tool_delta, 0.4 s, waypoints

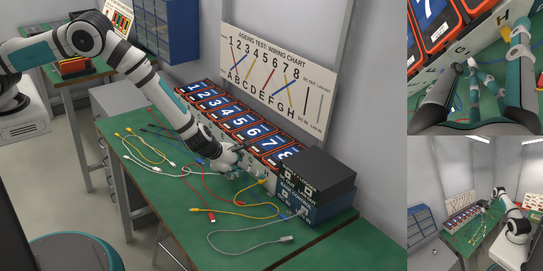R 110 814 983, 54 77 36, -64 64 -42, 1, tips 0 -7 143, 98 -32 141, 7 7 144, -7 6 144, -89 -29 145. Base. Camera 861, -1 57 82, 100 1 0

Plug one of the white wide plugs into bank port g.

R500495505500500500499t500501499i502499498m496499499r504500499l500500500 B500500500
